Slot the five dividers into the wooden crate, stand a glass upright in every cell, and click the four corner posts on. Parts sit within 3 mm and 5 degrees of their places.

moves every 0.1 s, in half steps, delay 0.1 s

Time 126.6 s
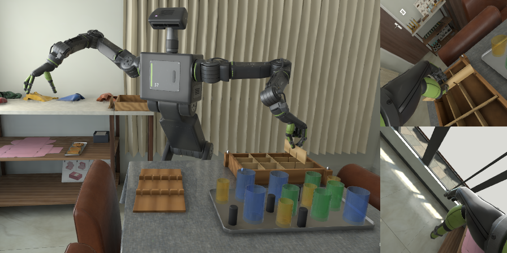C514 R326554614500600500413500451096t515488623i521606624m504606625r487607622l472604602e366489699 L609587539504600499400504496000t516460623i522444624m504445623r490460566l479461560e606516606

hold
L498500499
L496506500498498499500
L494514498
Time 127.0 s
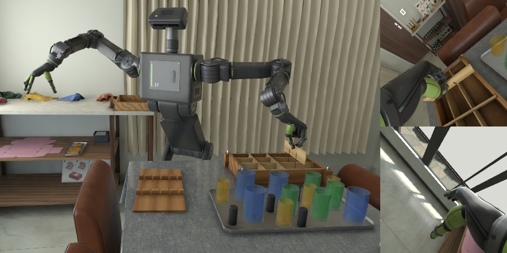C514 R326554614500600500413500451096t515488623i521606624m504606625r487607622l472604602e366489699 L608588539504600499400504495000t516460623i522444624m504445623r490460566l479461560e606517606

L496516500497500498500
L497512501497500498500
L499506502
L499504502
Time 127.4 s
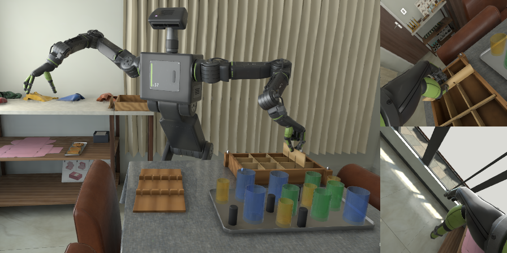C514 R326554614500600500413500451096t515488623i521606624m504606625r487607622l472604602e366489699 L608591539505600497400505494000t516460623i522444624m504445623r490460566l479461560e606517605

L498504499503500502500
L500506496506500502500
L500506496
L499506497
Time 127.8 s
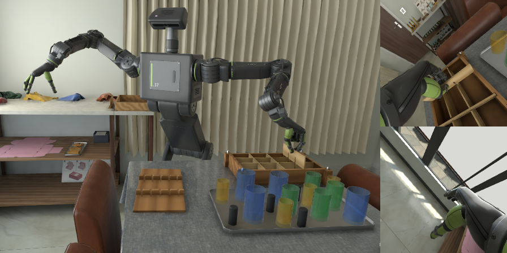C514 R326554614500600500413500451096t515488623i521606624m504606625r487607622l472604602e366489699 L608592539504600500400504495000t516460623i522444624m504445623r490460566l479461560e606517604

L499506497
L499508497
hold
hold
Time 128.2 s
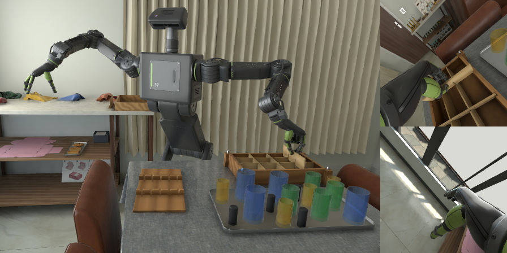C514 R326554614500600500413500451096t515488623i521606624m504606625r487607622l472604602e366489699 L608594538504600500400504495000t515460623i522444624m504445623r490460566l479461560e606517603

hold
L500502500502500501500
L502504501501500503500
L502512501
L500520500
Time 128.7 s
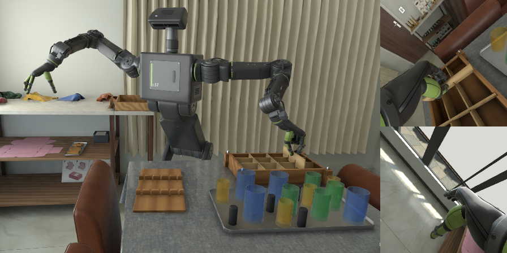C514 R326554614500600500413500451096t515488623i521606624m504606625r487607622l472604602e366489699 L608595539503600500400503495000t515460623i522444624m504445623r490460566l479461560e606517603

L498524499
L500526500
L500526500
L498522499
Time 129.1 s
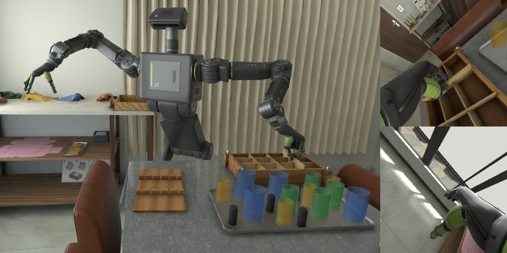C514 R326554614500600500413500451096t515488623i521606624m504606625r487607622l472604602e366489699 L608600539503600500400503495000t515460623i522444624m504445623r490460566l479461560e605518601

L498518499
L498514499
hold
hold
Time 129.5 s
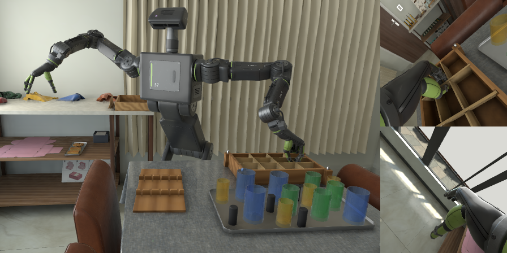C514 R326554614500600500413500451096t515488623i521606624m504606625r487607622l472604602e366489699 L608604539503600500400503494000t515459623i522444624m504445623r490460566l479461560e605518599

hold
Lt501494498i500503499m500503499
Lt500498500i500501500m500501500
Lt500501500i500499500m500499500
Lt500503500i500497500m500497500
Lt500503500i500497500m500497500
hold
Li500498500m500499500
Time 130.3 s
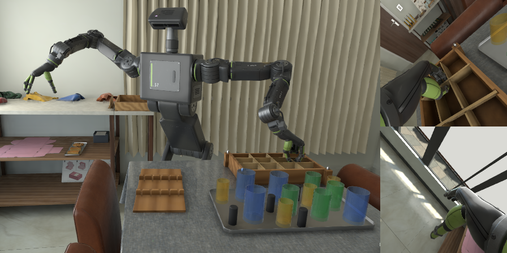C514 R326554614500600500413500451096t515488623i521606624m504606625r487607622l472604602e366489699 L608604539503600500400503495005t515462623i522441624m504443623r490460566l479461560e605518599

Lm500501500
Lm500501500
hold
L501492498
L501482498
L498470499t500502500m500499500
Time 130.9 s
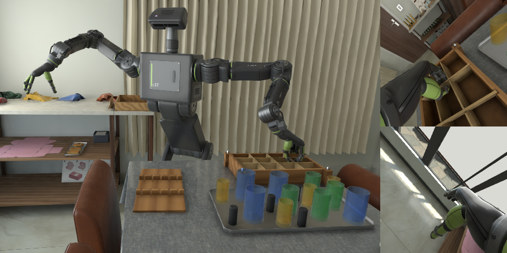C514 R326554614500600500413500451096t515488623i521606624m504606625r487607622l472604602e366489699 L608604539503600500400503495007t515463623i522440624m504443623r490460566l479461560e605518599

L498456499t500504500i500499500m501497501
L498444499t500505501i501498501m501496502
L500434500502500501500m502496502e507498530
L500428500501500503500t500503501m501497501
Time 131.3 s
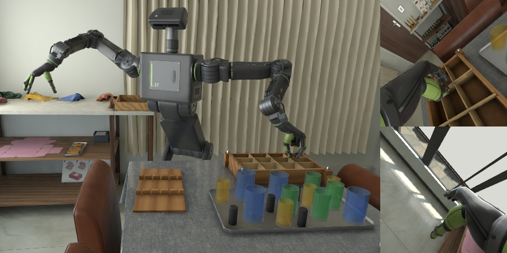C514 R326554614500600500413500451096t515488623i521606624m504606625r487607622l472604602e366489699 L608595538503600500400503495013t515467623i523439625m505440624r490460566l479461560e605517603

L500432500501500503500i500499500
L498442499501500503500
L499454497
L499466497502500501500
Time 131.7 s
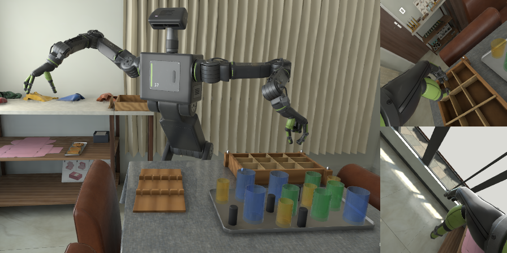C514 R326554614500600500413500451096t515488623i521606624m504606625r487607622l472604602e366489699 L608581539501600500400501495017t515469624i523437625m506437625r490460566l479461560e606516608

L499480497
L498492499502500501500
hold
hold
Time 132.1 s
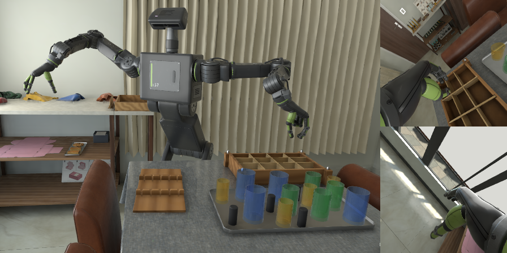C514 R326554614500600500413500451096t515488623i521606624m504606625r487607622l472604602e366489699 L608576538500600501400500495018t515469624i523437625m506437625r490460566l479461560e606516608

hold
B501508500
B502521500
B504535500
B505545500
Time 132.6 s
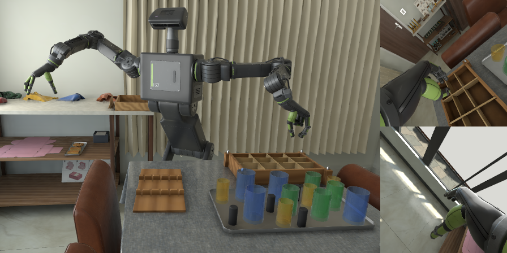C514 R328555613501600500413501451096t515488623i521606624m504606625r487607622l472604602e370489697 L610575537501600501400501495018t515469624i523437625m506437625r490460566l479461560e610516606

B506552499
L502502497 B506553499
B506549500
B505541500
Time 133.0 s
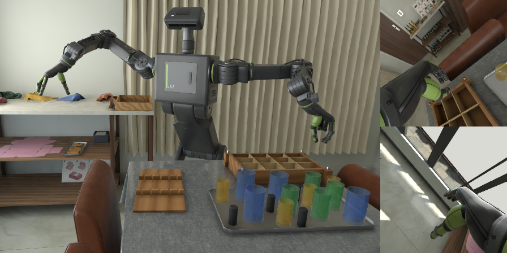C514 R349553602500600501413500451096t515488623i521606624m504606625r487607622l472604602e388489687 L631577526500600501400500495018t515469624i523437625m506437625r490460566l479461560e628516596

B503529500
B501514500
hold
hold
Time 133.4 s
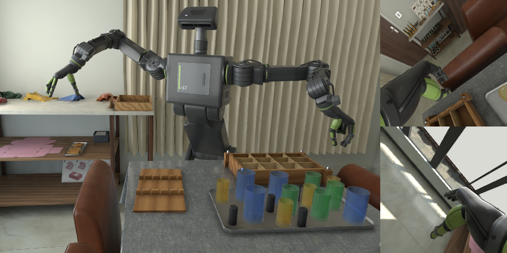C514 R361553596500600501413500451096t515488623i521606624m504606625r487607622l472604602e400489681 L643577520499600502400500495018t515469624i523437625m506437625r490460566l479461560e640516590

hold
hold
hold
hold
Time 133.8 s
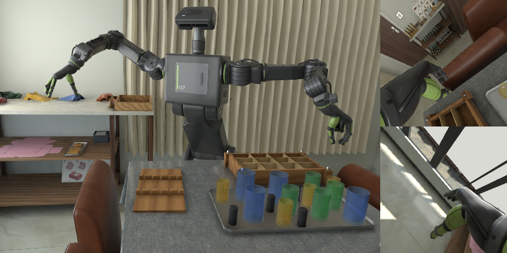C514 R359554597501600500413501451096t515488623i521606624m504606625r487607622l472604602e400489681 L641576521500600501400500495018t515469624i523437625m506437625r490460566l479461560e640516590

hold
hold
L495498482500506500500t500503500i501498500m500497500
L490498463500512500500t500515500i501486500m500485500
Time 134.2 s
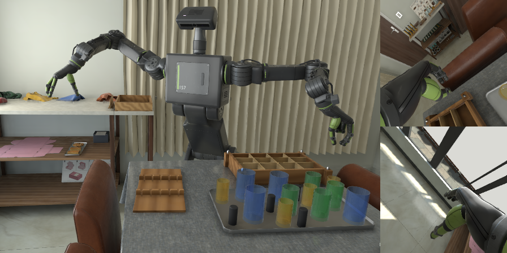C514 R360554596500600500413500451096t515488623i521606624m504606625r487607622l472604602e400489681 L642576520500600501400500495018t515469624i523437625m506437625r490460566l479461560e640516590

L487500442500516500500t500526500i500474500m500476500
L484500428500516500500m500479500
L479498411500516500500
L474498396498514499500i500497500
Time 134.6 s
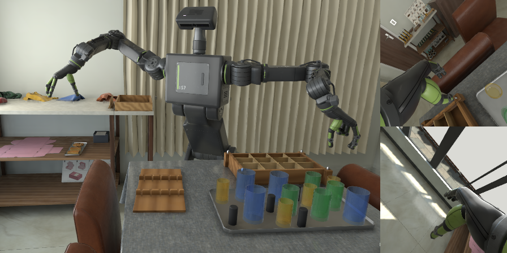C514 R360554596500600500413500451096t515488623i521606624m504606625r487607622l472604602e400489681 L639576509500600502400500505063t515492625i524413625m506415625r490460566l479461560e638518582

L474498386498514499500t500501500
L473500378500516500500
L471502375498516499500
L472504377498516499500
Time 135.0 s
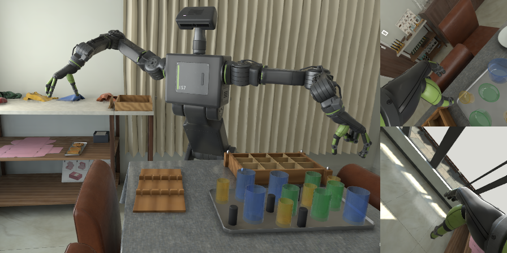C514 R360554596500600500413500451096t515488623i521606624m504606625r487607622l472604602e400489681 L634576485499600502401499517071t515496624i524410625m506411625r490460566l479461560e631523562

L474510386498514499500e429516411
L477518399498514499500e428510423
L481524419497516498500
L487530439497516498500
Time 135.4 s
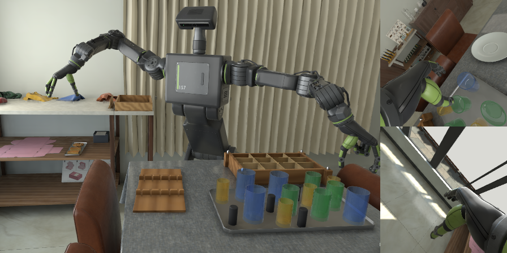C514 R360554596500600500413500451096t515488623i521606624m504606625r487607622l472604602e400489681 L629579460499600502404499527070t515496624i524410625m506411625r490460566l479461560e616527542

L495532463498512499500
L499528483498506499500
L500518496
L501506498
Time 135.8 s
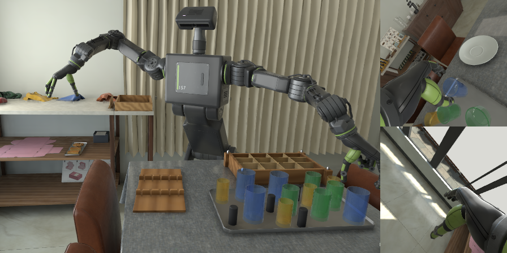C514 R360554596500600501413501451096t515488623i521606624m504606625r487607622l472604602e400489681 L627586451500600502407499536070t515496624i524410625m506411625r490460566l479461560e607530536

L502500501
hold
hold
hold
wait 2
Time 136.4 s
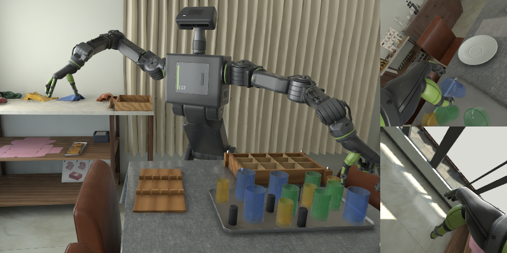C514 R360554596500600500413501451096t515488623i521606624m504606625r487607622l472604602e400489681 L627587451501600501407500536070t515496624i524410625m506411625r490460566l479461560e607531536

L502496504
hold
hold
L499498502500502500500
hold
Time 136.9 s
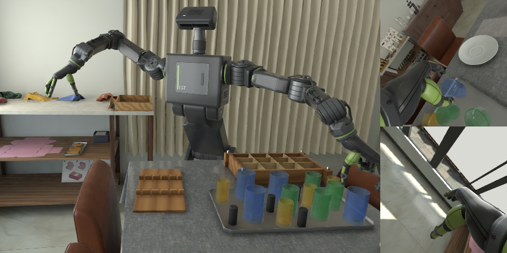C514 R360554596500600500413501451096t515488623i521606624m504606625r487607622l472604602e400489681 L627587451500600501407500536070t515496624i524410625m506411625r490460566l479461560e607531536

L501500503
L501510503
L498522503
L498528503
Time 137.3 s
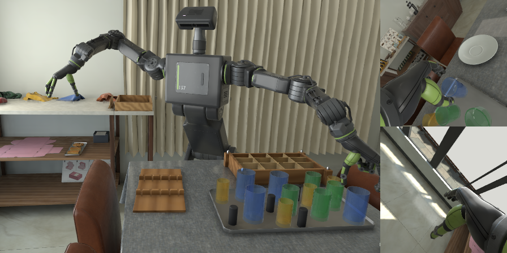C514 R360554596500600500413501451096t515488623i521606624m504606625r487607622l472604602e400489681 L627588451501600501407500536070t515496624i524410625m506411625r490460566l479461560e608531536

L499524502499500502500
L502518501
L502512501
hold
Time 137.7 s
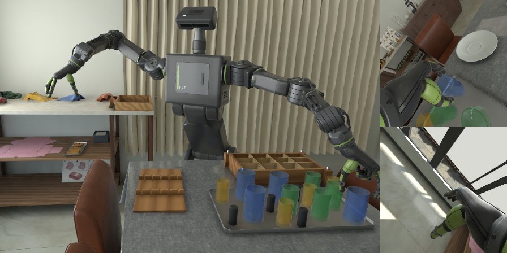C514 R360554596500600500413501451096t515488623i521606624m504606625r487607622l472604602e400489681 L627594451500600501407499537070t515496624i524410625m506411625r490460566l479461560e607534536

L499500502
hold
hold
Lt500495500i500505500m500505500
hold
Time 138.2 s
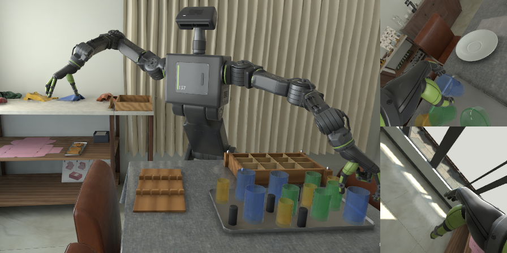C514 R360554596500600500413501451096t515488623i521606624m504606625r487607622l472604602e400489681 L627595451500600501407500536070t515496624i524410625m506411625r490460566l479461560e607534536

Li500505500m500505500
Lt500496500i500505500m500505500
Lt500496500i500505500m500505500
Lt500496500i500505500m500505500
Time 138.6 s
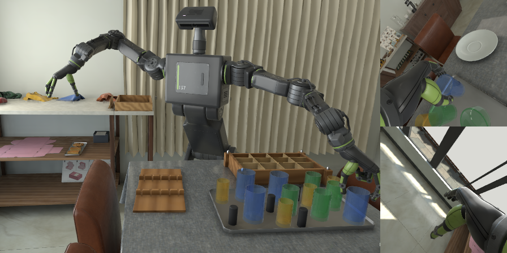C514 R360554596500600500413501451096t515488623i521606624m504606625r487607622l472604602e400489681 L627595451500600501407500537059t515491624i524417625m506417625r490460566l479461560e607534536

Lt500501500i500501500m500505500
Lt500496500i500501500m500501500
Lt500489499i500504499m500503499r500499498l500500498
Lt501481498i499508499m500506498r500500497
L500494500m500507498l501500497
L500480500t501482498i499510499m500509498r500500497
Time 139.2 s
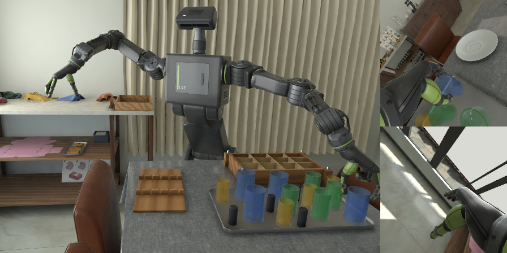C514 R360554596500600500413501451096t515488623i521606624m504606625r487607622l472604602e400489681 L627595451500600501407500536053t515488624i524420625m506421625r490460564l479461558e607534536

L499462502r500500497l501499497
L501440503r500500497
L501424506r500500497l500500498
L500410512500498500500r500500497l500500498
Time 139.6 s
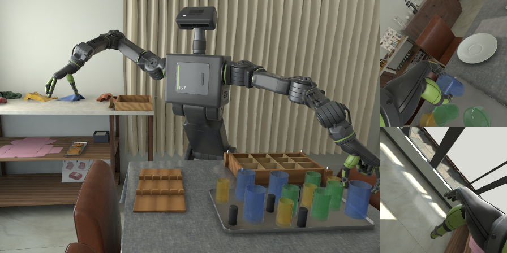C514 R360554596500600501413501451096t515488623i521606624m504606625r487607622l472604602e400489681 L627588451500600501407500536052t515488624i524420625m506421625r491460561l479460555e608531537

L497408527500494500500e525464516
L496434562500494500500e553474543
L495468597500494500500r499499498l500499499e575486572
L494490617500494500500e578490586
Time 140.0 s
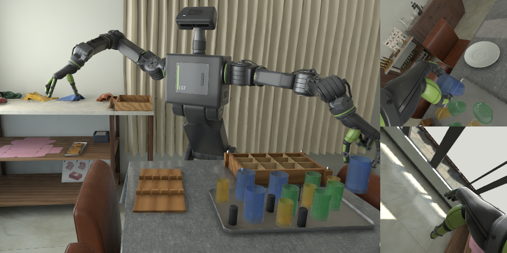C514 R360554596500600501413501451096t515488623i521606624m504606625r487607622l472604602e400489681 L626571457500600500406500534052t515488624i524420625m506421625r491460558l479460553e615525542

L491498625502494501500
L492500628502494501500r500498499l500499499
L490500627502494501500
L490502627502494501500
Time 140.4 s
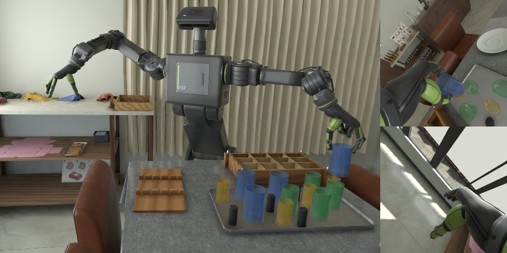C514 R360554596500600500413501451096t515488623i521606624m504606625r487607622l472604602e400489681 L625570483501600500404501529052t515488624i524420625m506421625r490459556l478459552e631523561

L489504624503494502500
L491510618503494502500
L491516606502494501500e520490580
L493520588502492501500e513492565
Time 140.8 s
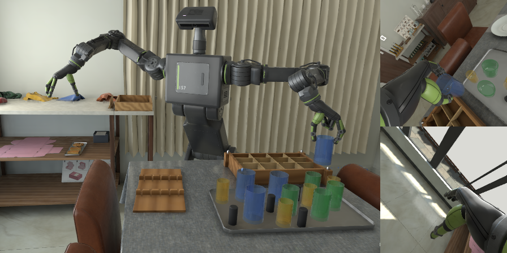C514 R360554596500600500413500451096t515488623i521606624m504606625r487607622l472604602e400489681 L622571510500600500403500525052t515488624i524420625m506421625r490458556l478458551e638519581

L493526569502492501500
L494528546
L497526524502498501500
L499518509
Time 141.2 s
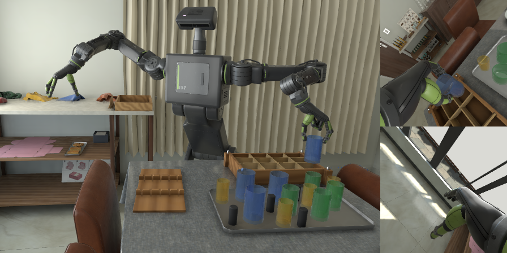C514 R360554596500600500413500451096t515488623i521606624m504606625r487607622l472604602e400489681 L621576526500600500402500521052t515488624i524420625m506421625r490458556l478458551e640517592

L499508502502498501500
hold
L500500500
hold
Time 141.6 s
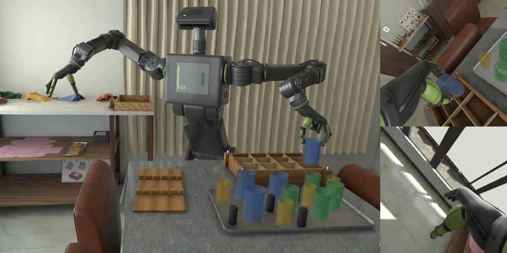C514 R360554596500600500413500451096t515488623i521606624m504606625r487607622l472604602e400489681 L621579527500600501402499520052t515488624i524420625m506421625r490458556l478458551e640516592

hold
hold
hold
L498498496
L498500496
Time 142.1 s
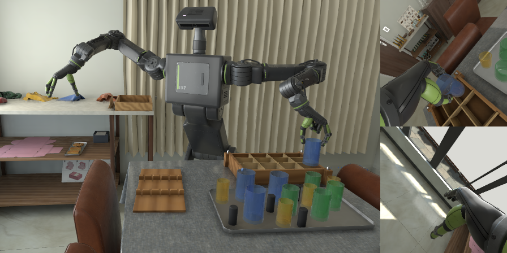C514 R360554596500600500413500451096t515488623i521606624m504606625r487607622l472604602e400489681 L621579527500600501402499520052t515488624i524420625m506421625r490458556l478458551e640516592

hold
hold
hold
L494508498
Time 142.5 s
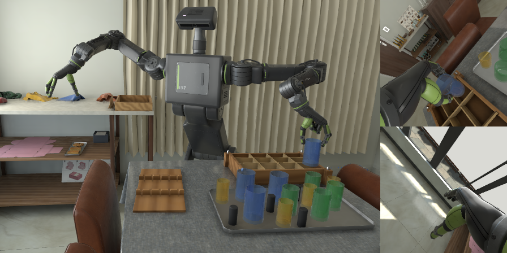C514 R360554596500600500413500451096t515488623i521606624m504606625r487607622l472604602e400489681 L621579527500600501402499520052t515488624i524420625m506421625r490458556l478458551e640516592

L490522501
L493534500498500499500
L498540499
L498542499
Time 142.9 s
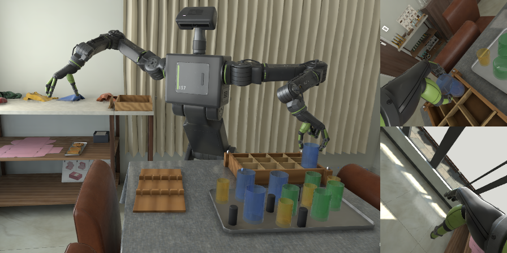C514 R360554596500600500413500451096t515488623i521606624m504606625r487607622l472604602e400489681 L620585527500600500402500520052t515488624i524420625m506421625r490458556l478458551e640516590

L498538499
L500526500
L500516500
L498508499
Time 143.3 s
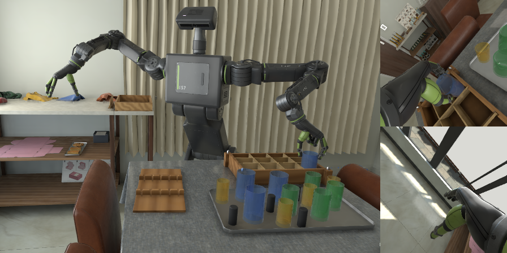C514 R360554596500600500413500451096t515488623i521606624m504606625r487607622l472604602e400489681 L620592527500600500402500519052t515488624i524420625m506421625r490458556l478458551e639517587

L499502497
hold
L500500500
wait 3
Lt501491499i500505499m500504499
Lt500501500i500501500m500501500
L499498497500502500500t500502500i500498500m500498500
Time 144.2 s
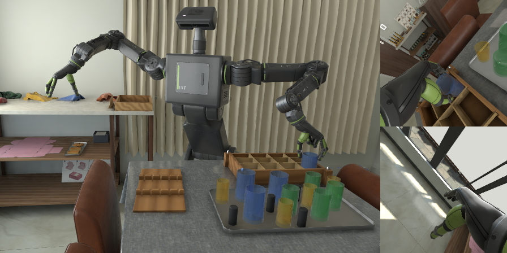C514 R360554596500600500413500451096t515488623i521606624m504606625r487607622l472604602e400489681 L620593527500600500402500520053t515488624i524420625m506421625r490458556l478458551e639517587

L499496497t500504500i500496500m500496500
L498482499t500508500i500491500m500490500r500501502l500501501
L497466498t500506500r500503503l500501503
L485460483500506500500t500503500r500501506l500501503
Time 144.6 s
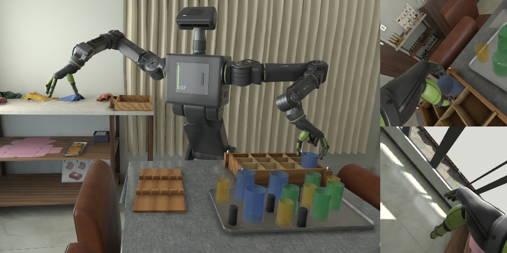C514 R360554596500600500413500451096t515488623i521606624m504606625r487607622l472604602e400489681 L620591527500600500402500520067t515495624i524413625m506413625r490458557l478459552e639516588

L471464464500512500500r500501504l501502505
L451478443500514500500r500500503l500500503
L436490426500514500500r500500502l500500503
L424496411501514498500r500500502l500500502
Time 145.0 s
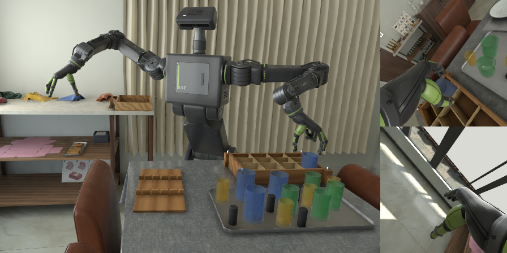C514 R360554597500600500413500451096t515488623i521606624m504606625r487607622l472604602e400489681 L612585518500600500404500528071t515496624i524411625m506410625r490460562l478460557e638518582

L419500408501514498500r500500502
L416500406500516500500r500500502l501500501
L419500408500516500500r500500502l501500501e443518404
L425500414500514500500e441512417
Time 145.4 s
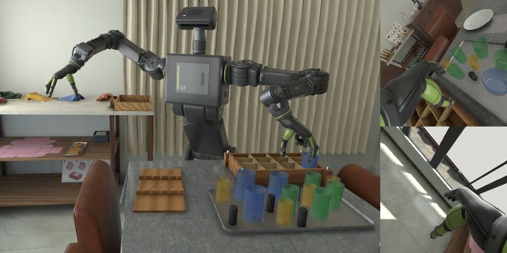C514 R360554596500600500413500451096t515488623i521606624m504606625r487607622l472604602e400489681 L595585498500600501408500539071t515496624i524411625m506410625r490460565l479460559e630525560

L431500422500514500500l500501501
L441506436500514500500
L454508446497514501500
L469510463497512501500
